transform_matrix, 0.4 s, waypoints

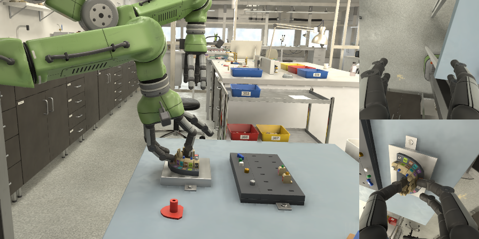R 356 -39 48, 23 21 -95, -96 -10 -25, 17, tips 18 -31 147, 18 3 143, -18 8 146, -18 -99 132. L 453 332 157, 0 0 -100, 0 -100 0, 126, tips 18 74 147, 18 -74 147, -18 -74 147, -18 74 147. Base. Camera 307 -755 298, 9 97 -24, 100 -9 2
right matrix: 0.146 -0.963 0.225 0.356 -0.972 -0.097 0.213 -0.039 -0.183 -0.250 -0.951 0.048; gripper: 0.017; thumb: 0.018 -0.031 0.147; index: 0.018 0.003 0.143; middle: -0.018 0.008 0.146; ring: -0.018 -0.099 0.132
left matrix: 1.000 -0.001 -0.001 0.453 -0.001 -1.000 0.001 0.332 -0.001 -0.001 -1.000 0.157; gripper: 0.126; thumb: 0.018 0.074 0.147; index: 0.018 -0.074 0.147; middle: -0.018 -0.074 0.147; ring: -0.018 0.074 0.147
base: 0.000 0.000 0.000

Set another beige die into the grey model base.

right matrix: 0.148 -0.964 0.223 0.357 -0.972 -0.100 0.213 -0.039 -0.183 -0.248 -0.951 0.057; thumb: 0.018 -0.031 0.148; index: 0.018 0.003 0.144
